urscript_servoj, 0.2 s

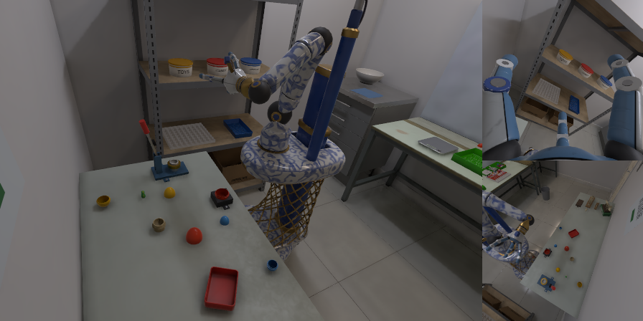R joints 48 -18 78 127 119 -96 32, 337 -44 1223, 17 -98 -7, -99 -17 1, 142, tips 0 -82 147, 71 41 147, -71 41 147. Torso joints 498. Base. Camera 705 923 1527, -38 -73 -56, -91 39 11
servoj([0.8311, -0.3118, 1.3649, 2.2170, 2.0750, -1.6723, 0.5516])
rq_move(0)
set_thumb([0.000, -0.082, 0.147])
set_index([0.071, 0.041, 0.147])
set_middle([-0.071, 0.041, 0.147])
set_torso([0.498])
set_base([0.000, 0.000, 0.0000])

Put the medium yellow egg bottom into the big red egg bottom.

servoj([0.8253, -0.3148, 1.3592, 2.2176, 2.0767, -1.6725, 0.5500])
set_base([0.037, 0.021, 0.0308])
